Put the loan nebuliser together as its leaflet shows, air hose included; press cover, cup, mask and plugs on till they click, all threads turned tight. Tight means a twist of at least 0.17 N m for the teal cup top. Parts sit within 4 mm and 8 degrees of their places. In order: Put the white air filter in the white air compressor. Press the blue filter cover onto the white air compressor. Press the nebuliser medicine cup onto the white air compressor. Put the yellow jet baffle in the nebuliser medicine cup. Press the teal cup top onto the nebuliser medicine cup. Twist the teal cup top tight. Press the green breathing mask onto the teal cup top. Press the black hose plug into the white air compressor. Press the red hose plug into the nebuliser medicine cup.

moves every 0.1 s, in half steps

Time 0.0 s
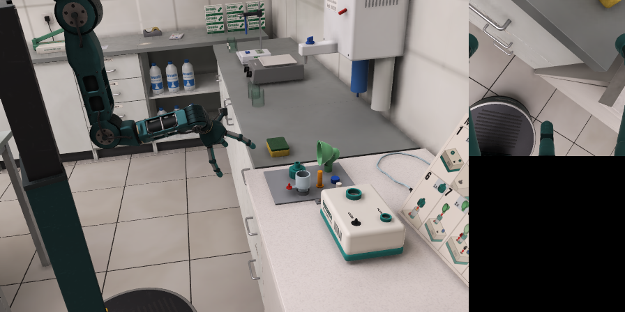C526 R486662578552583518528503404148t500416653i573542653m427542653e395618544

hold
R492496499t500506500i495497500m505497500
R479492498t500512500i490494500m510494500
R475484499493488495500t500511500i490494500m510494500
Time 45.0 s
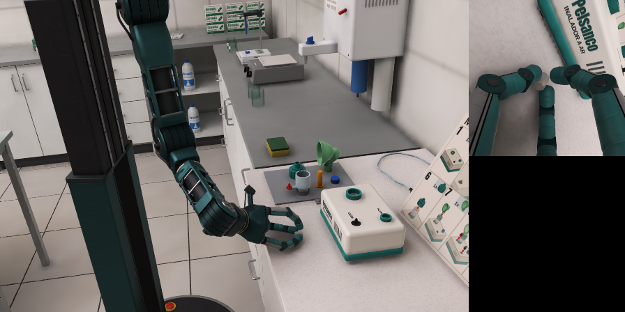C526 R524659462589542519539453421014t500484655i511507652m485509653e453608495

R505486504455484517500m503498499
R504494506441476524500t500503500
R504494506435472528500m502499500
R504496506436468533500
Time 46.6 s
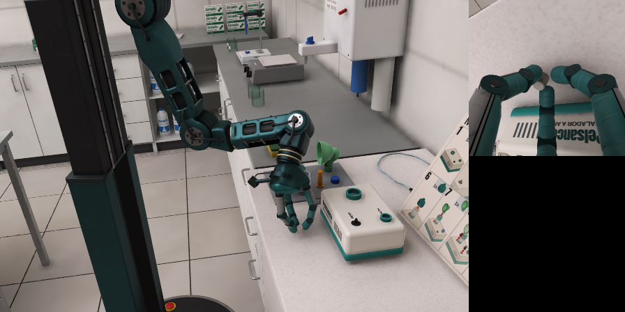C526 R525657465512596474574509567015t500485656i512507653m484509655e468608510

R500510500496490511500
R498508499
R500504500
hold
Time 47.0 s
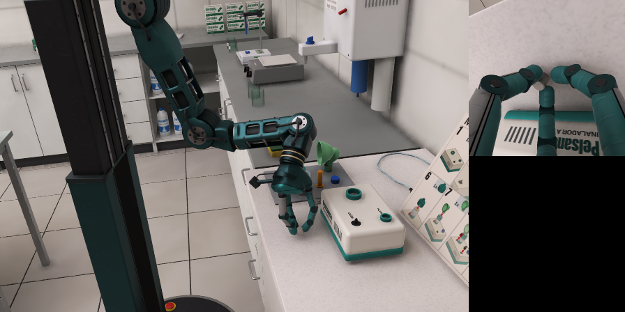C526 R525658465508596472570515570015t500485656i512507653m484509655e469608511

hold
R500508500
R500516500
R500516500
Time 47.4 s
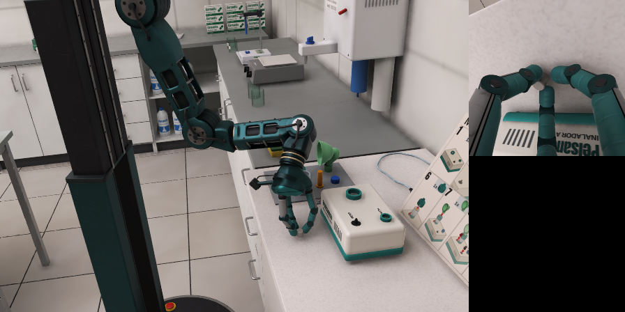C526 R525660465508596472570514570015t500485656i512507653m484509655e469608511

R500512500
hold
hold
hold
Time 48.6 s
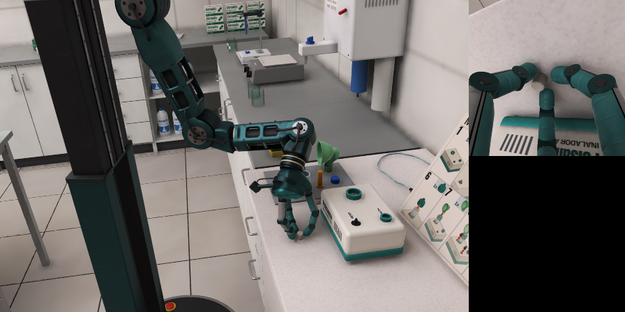C526 R525661465508596472570514570022t500478655i512507653m480511655e469608511

Rt500494501
Rt500495501
hold
hold
R502494494502500501500t500504497i508504500m500500498
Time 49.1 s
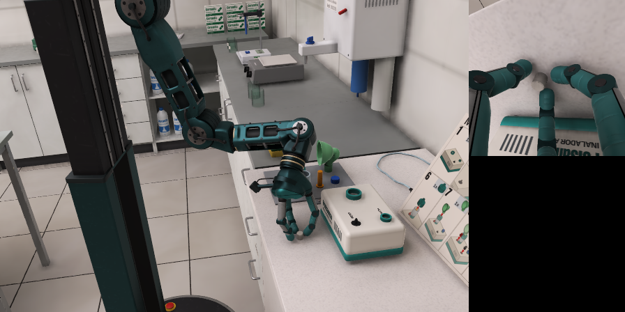C526 R525661465508596472570514570026t500473656i512507653m480511655e469608511

R503488488507498503500i508505500m499500498
R503490486513496505500
R504496489517494507500
R503502493519494507500
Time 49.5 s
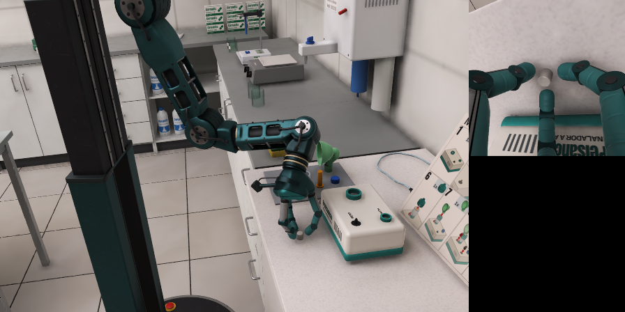C526 R526660463506598479568512572029t500477653i519511653m480511653e472606508

R503502493519494505500
R501502492521494506500
R503500493519494505500
R502500494516496504500
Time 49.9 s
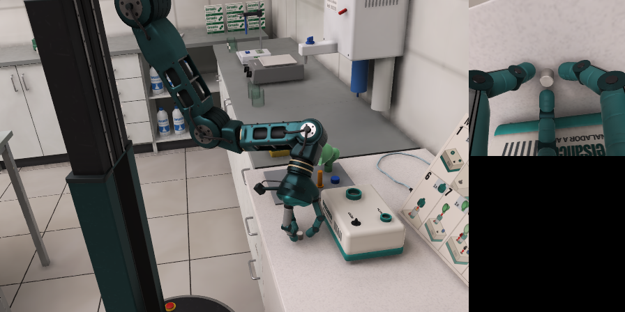C526 R526660462502600495564503577030t500477653i520512653m480512653e476604504

R501502496511496504500
R499502497506498502500
R500500500
hold
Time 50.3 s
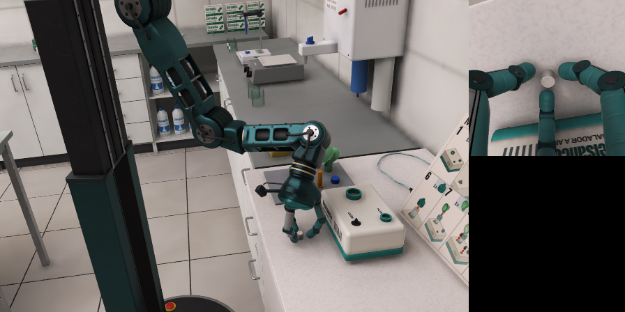C526 R526661462500600500563500578030t500477653i520512653m480512653e477603502

hold
Rt500503500i497498500m503498500
Rt500505500i495497500m505497500
Rt500505500
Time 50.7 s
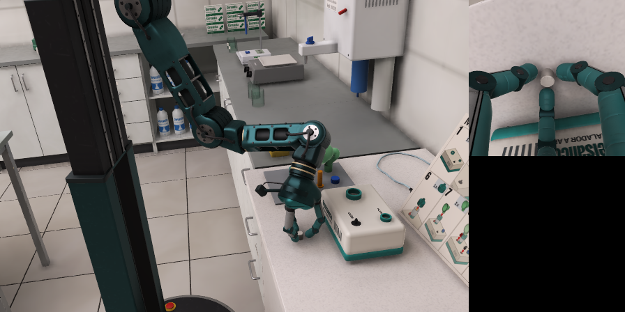C526 R526661462500600500563500578023t500480653i517510653m483510653e477603503

Rt500505500i495497500m505497500
Rt500505500i495497500m505497500
Rt500505500i495497500m505497500
Rt500505500i495497500m505497500
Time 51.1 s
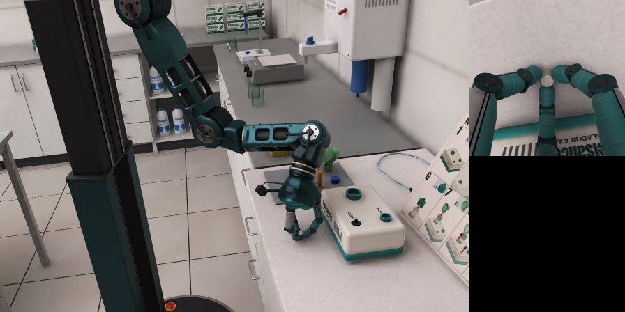C526 R526661462500600500563500578014t500485653i513508653m487508653e477603503

Rt500503498i495497497m505497497
Rt500507495i489494493m511494493
Rt500512493i484491489m516491489
R500498500t500513493i484491489m517490489
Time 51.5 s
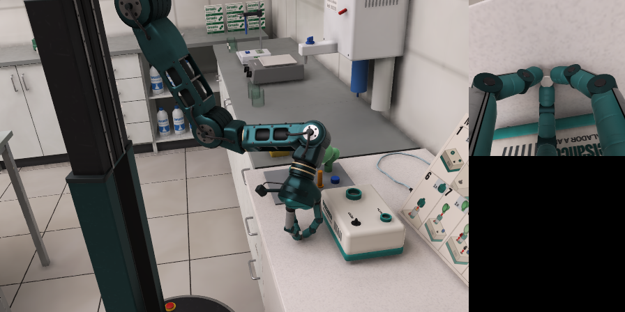C526 R526661462500600500563500578010t500486652i512507652m488507652e477603503

R500484500t500512494i484491490m516491490
R500466500
R504442495498496495500
R513424490495490491500
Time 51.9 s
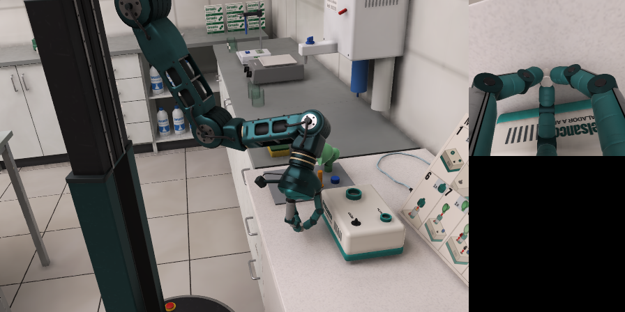C526 R527652461503600498562500579010t500486652i511507652m488507652e477603503

R530418479497476497500
R548422470499460504500
R574438458502444507500
R594456457504432506500
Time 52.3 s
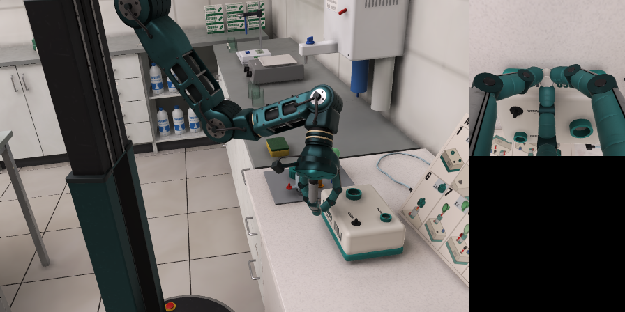C526 R536639456502600499540501592010t500486652i511507652m488507652e484599499

R607470462503426503500
R610476470500424500500
R612480477498426499500
R611484481499430497500
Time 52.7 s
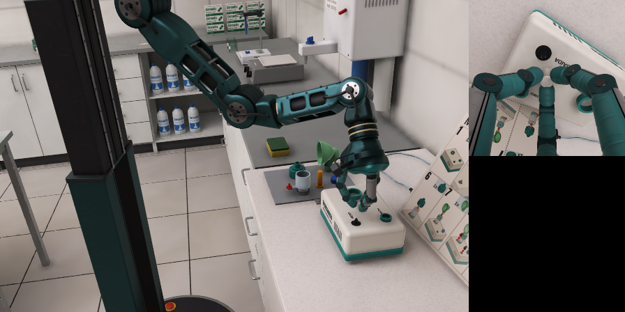C526 R558633449499600500488500599010t500486652i511507652m488507652e498587493

R594496485499442497500
R569506488500456496500
R539514494501474496500
R513518499
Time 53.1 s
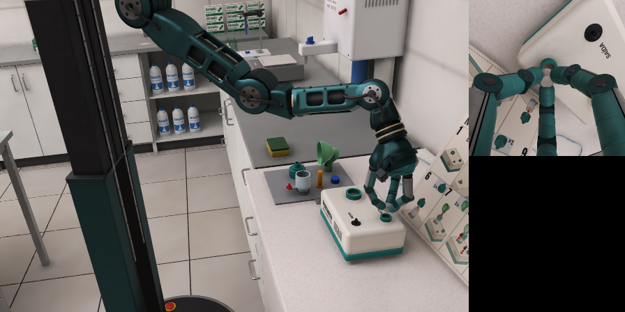C526 R574634446499600501456499590010t500486652i511507652m488507652e506577489

hold
R497506501
hold
hold
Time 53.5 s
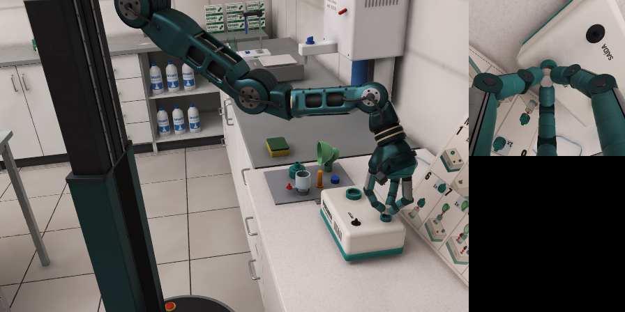C526 R573635446500600500456500590010t500486652i511507652m488507652e505577489

R500508504
R499514508
R499518508
R500516504
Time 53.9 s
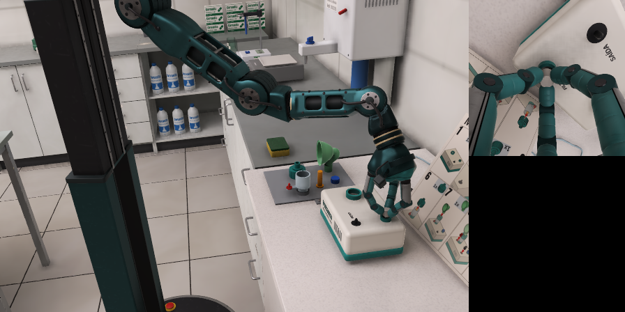C526 R573638447500600500456500590010t500486652i511507652m488507652e505578490

R499514502
R500512500
hold
hold
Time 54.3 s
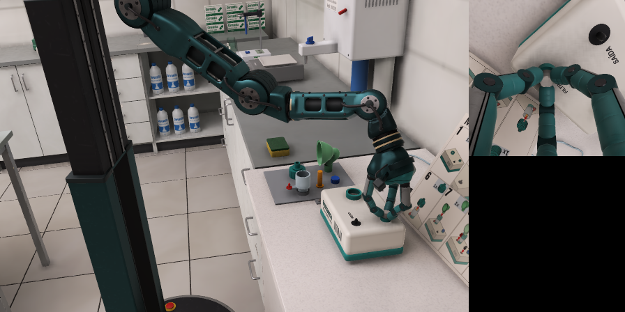C526 R573639448501600500456500590010t500486652i511507652m488507652e505578490

R500502500t500509496i489493494m512492493
Rt500503499i496498498m504497498
Rt500499500i501500500m499500500
Rt500499500i501501500
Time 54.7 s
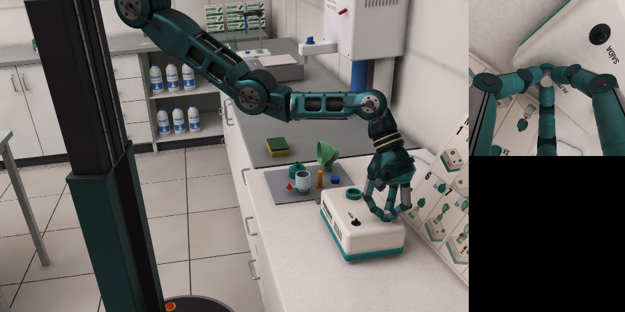C526 R573639447501600500456500590013t500485652i512507652m487508653e505578490

Rt500498500i502501500m499501500
Rt500498499i502501500m498501499
R500500500t500494499i506504500m495503499
R500496500t500489500i513507501m490506499
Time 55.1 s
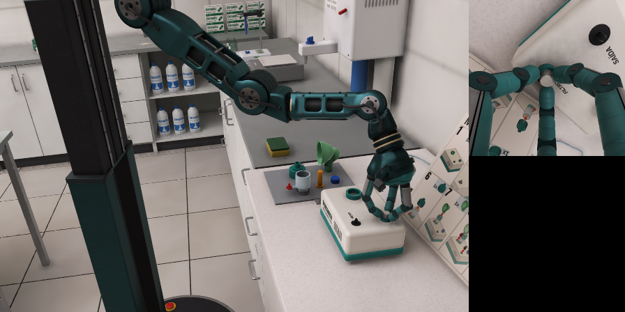C526 R573639448500600501456500590021t500480651i516509651m484509652e505578490

R500486500t500491501m491505500
R500474504i506504501
R496464526m498501501
R492462553500502500500
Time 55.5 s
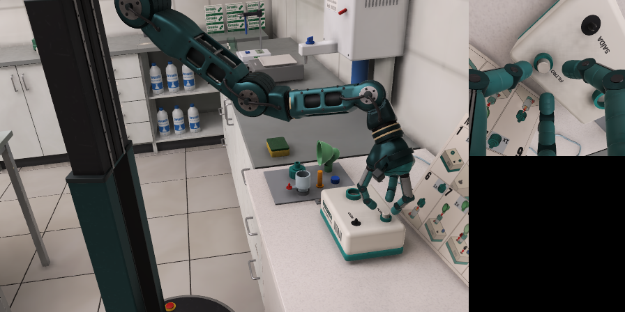C526 R573634451501600501457500590038t500473652i524514653m476514652e504579491

R489480582
R487502600499504502500
R485516610
R485516610499504502500
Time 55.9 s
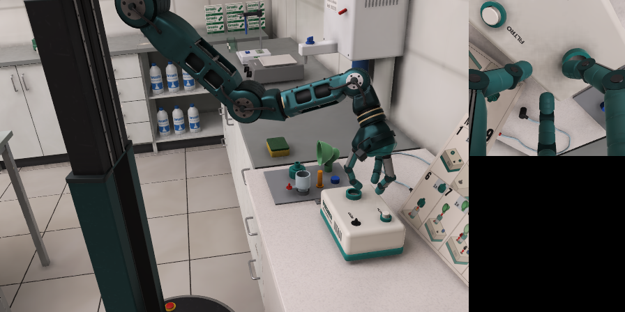C526 R570634471500600500459500591038t500473652i524514653m476514653e500588502

R485516610
R485518610502504501500
R486518608502504501500
R486516608502504501500
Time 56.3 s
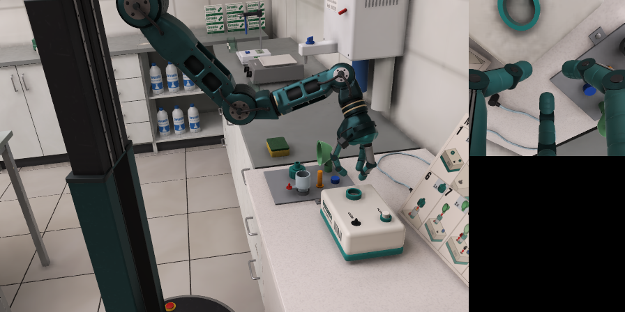C526 R567637491501600500461500592038t500473652i524514653m476514653e496593513

R487516611502504501500
R486518608499504502500
R486522606499504502500
R486530596
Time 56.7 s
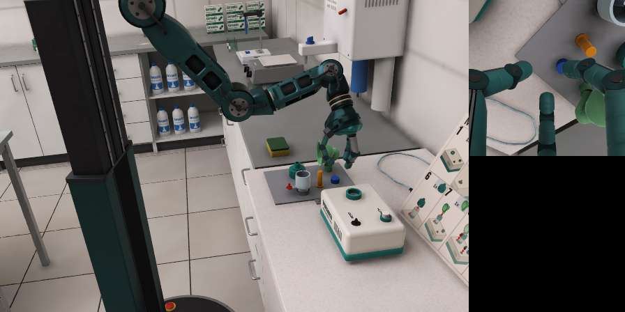C526 R564640513500600499464501593038t500473652i524514653m476514653e493595523

R489542567502502501500
R493550534
R497540512
R501524503
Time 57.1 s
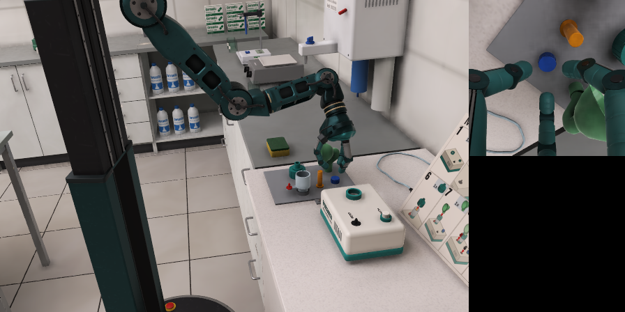C526 R563650523500600500465500593038t500473652i524514653m476514653e492596527

R502512501
hold
hold
hold
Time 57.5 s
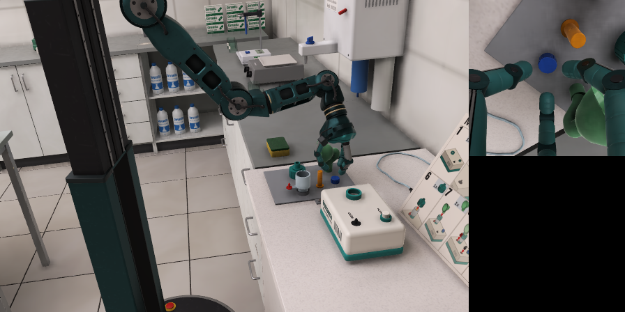C526 R563651523500600500464500593038t500473652i524514653m476514653e492596527

R499512497
R499526497
R499538497
R500540500
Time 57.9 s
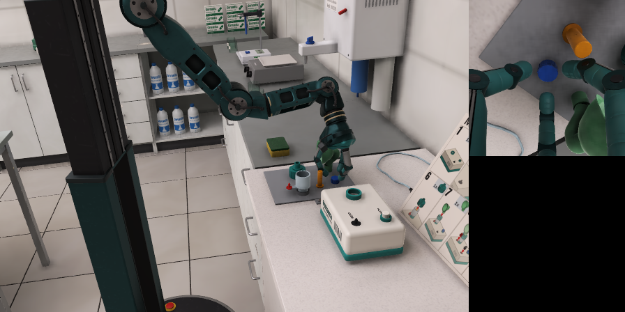C526 R563656523500600500464500593038t500473652i524514653m476514653e492596527

R500534500
R500522500
hold
R500502500
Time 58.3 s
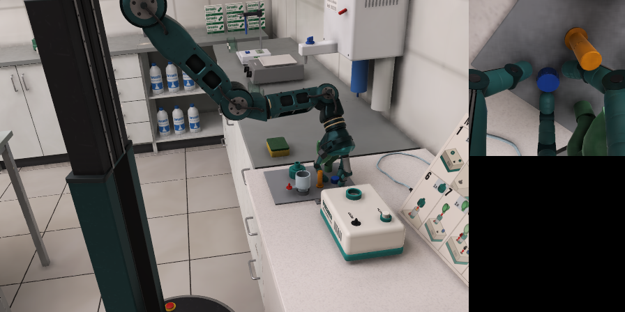C526 R563660523500600500464500593038t500473652i524514653m476514653e492596527

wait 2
Rt500505500i495497500m505497500
hold
Rt500505500i495497500m505497500
Rt500505500i495497500m505497500
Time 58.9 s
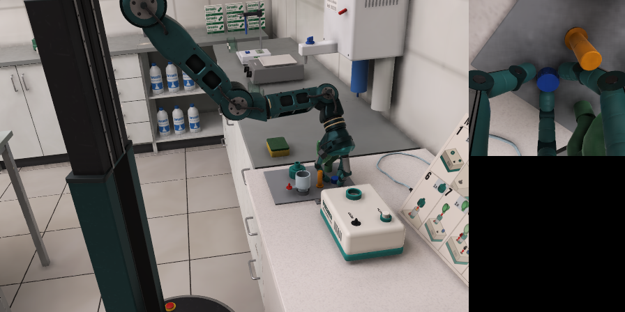C526 R563660523500600500464500593028t500478652i520511653m481511653e492596527

Rt500505500i495497500m505497500
Rt500505500i495497500m505497500
Rt500501500i498499499m502499499
Rt500512494i484491491m516491491
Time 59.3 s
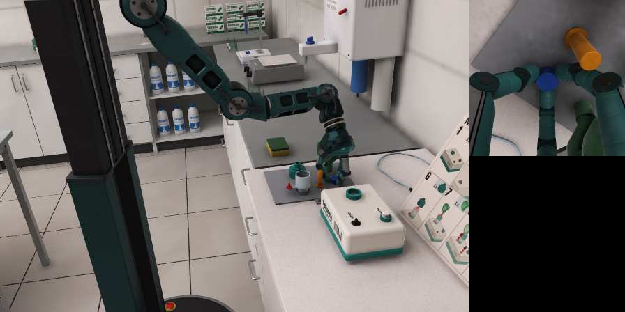C526 R563660523500600500464500593022t500481653i517510654m483510654e492596527

Rt500523487i471483479m529483479
Rt500530480i463479469m537479468
R500492500t500529481m536479469
R500476500t500528482i465480471m536479470
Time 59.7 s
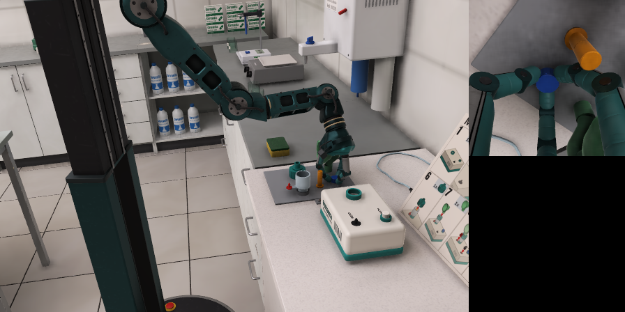C526 R563660523500600500464500593017t500484651i515509652m485509652e492596527

R502454494
R501434486
R504424467500498500500
R507424443
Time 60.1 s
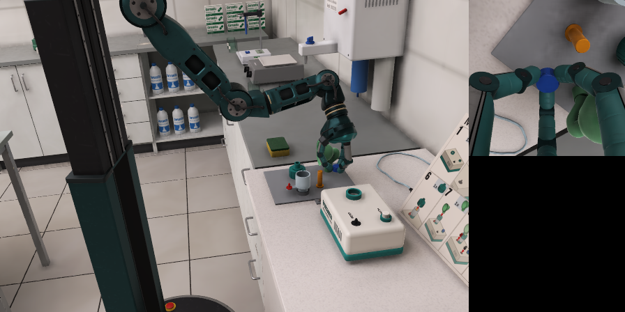C526 R563650521500600500464500593017t500484651i515509652m485509652e492596526

R511438416500498500500
R514458398500498500500
R515474390500496500500
R517480386500496500500
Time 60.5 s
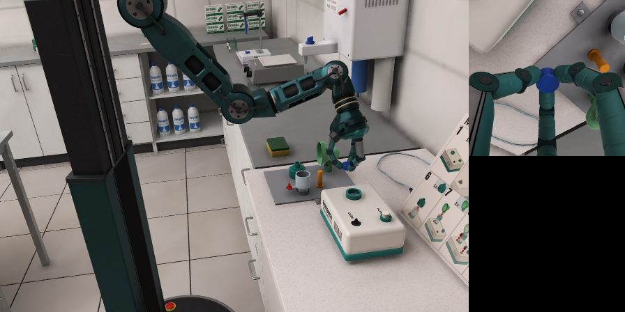C526 R566639503500600500463500593017t500484651i515509652m485509652e495594517

R515482384498496499500
R515482385498496499500
R515482385498496499500
R517482386500496500500
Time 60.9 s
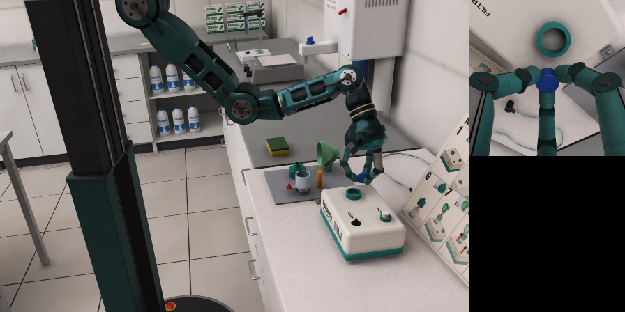C526 R569634477500600500459500591017t500484651i515509652m485509652e499590506

R517482386500496500500
R517482386
R511488399498498499500
R510498420498496499500
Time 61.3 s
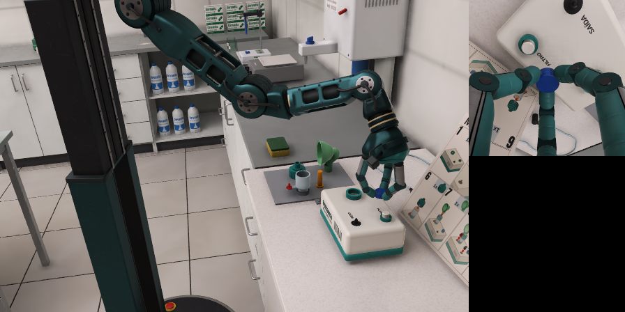C526 R572631454499600501457499590017t500484651i515509652m485509652e504581494

R507508449
R504514478
R501514496
hold
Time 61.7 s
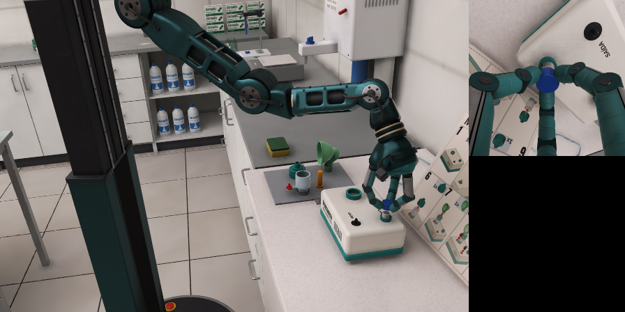C526 R573633447499600500456500590017t500484651i515509652m485509652e506577490

hold
hold
hold
R499508502503500499500
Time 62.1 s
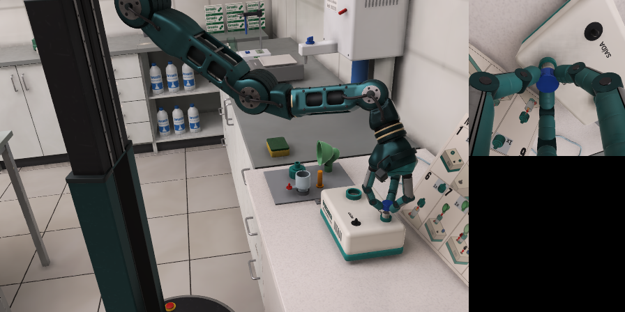C526 R573634447500600500456500590017t500484651i515509652m485509652e505577490

R499516502
R497520501
R500518500
R500516500
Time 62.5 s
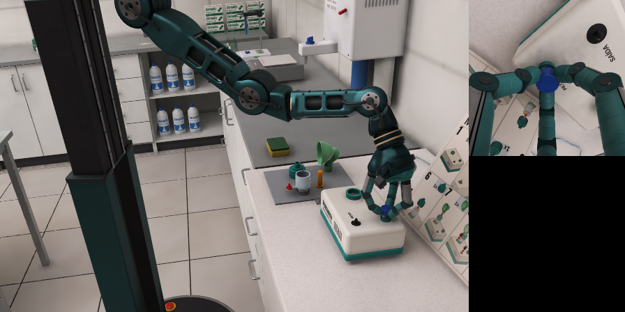C526 R573638447500600501456499590017t500484651i515509652m485509652e505578490

R500512500
R500508500
hold
hold
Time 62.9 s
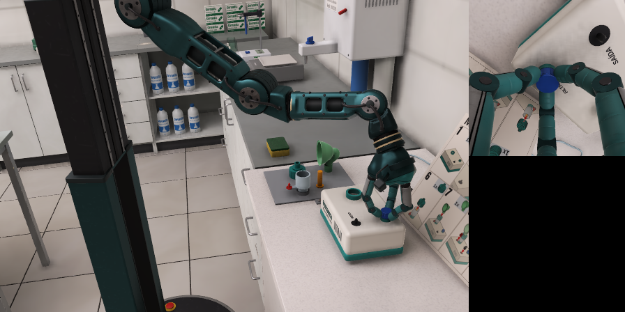C526 R573639447500600501456499590017t500484651i515509652m485509652e505578490

R500506500
R500512500
R499516502
R499518502502500501500
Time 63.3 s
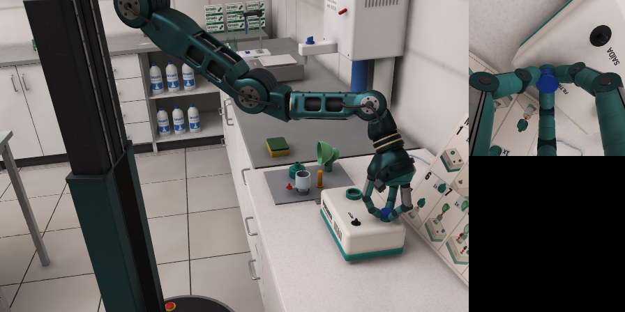C526 R573639447501600501456500590017t500484651i515509651m485509652e506577490

hold
hold
R499508502
R499500502
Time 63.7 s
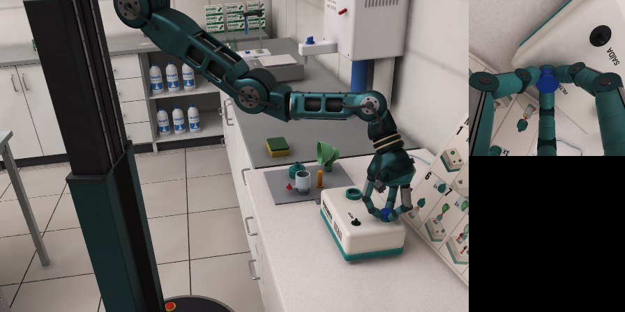C526 R573639447501600501456499590017t500484651i515509651m485509652e506577489

R500498500
R500496500
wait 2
R499498502t500515493i480489488m520489488
R499500502t500499500i499500500m501500500
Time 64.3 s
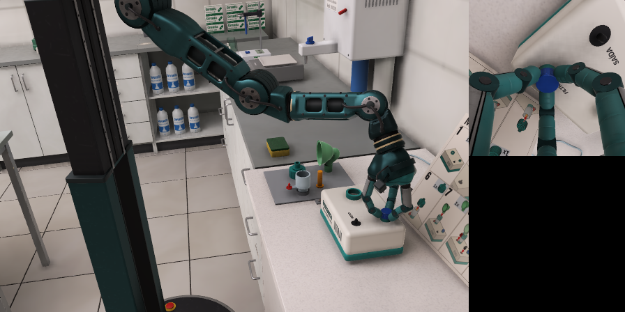C526 R573639447500600502456499590017t500484651i515509652m485509652e505577489

Ri501500500m499500500
Rt500499500i501501500m499501500
R500502500t500499499i501501499m499501499
R500500500t500498499i502501499m498501499
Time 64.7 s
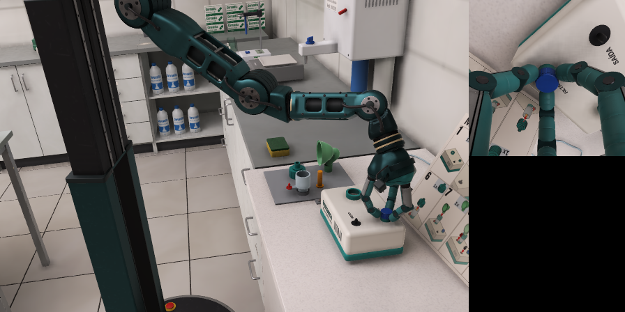C526 R573639447500600502456499590023t500480651i517510652m483510652e505577489

R500484500t500491500i508504500m492505500
R496464505t500485501i513507501m487507501
R485456528500498500500t500486501i512507501m488507501
R469464557500494500500
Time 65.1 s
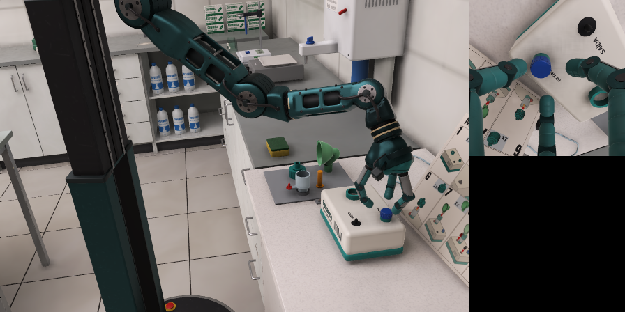C526 R571633451500600502455499589051t500466652i529517652m471517653e504580491

R455482583500490500500
R444498598499488502500
R440510603499488502500
R440512603499488502500
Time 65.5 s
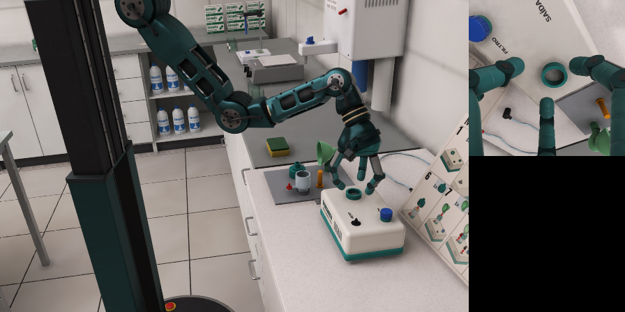C526 R562632468501600500449500586055t500464652i531518652m469518653e493594502

R441512606501488503500
R441512606501488503500
R441512606501488503500
R441512606500488500500
